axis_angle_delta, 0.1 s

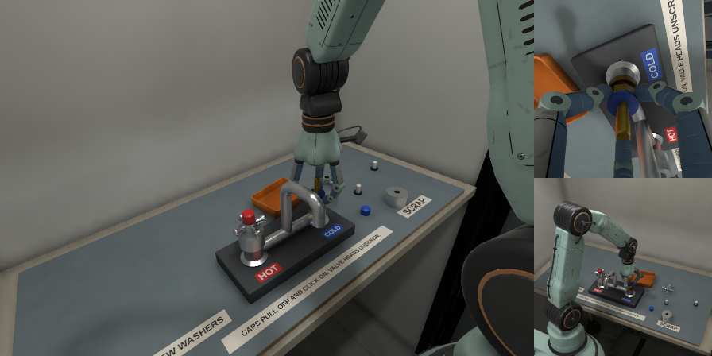R 354 -98 114, 0 0 -100, -63 78 0, 27, tips 0 -21 145, 19 11 145, -18 11 145. Base. Camera -1 254 456, 72 -47 -51, -58 -81 -8

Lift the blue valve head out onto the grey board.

position: -0.1 0.0 0.2; rotation: 0.00 -0.01 1.00 19.5; gripper: 1.2; thumb: 0.0 2.8 -1.7; index: -3.4 -2.1 -2.8; middle: 3.4 -2.1 -2.8
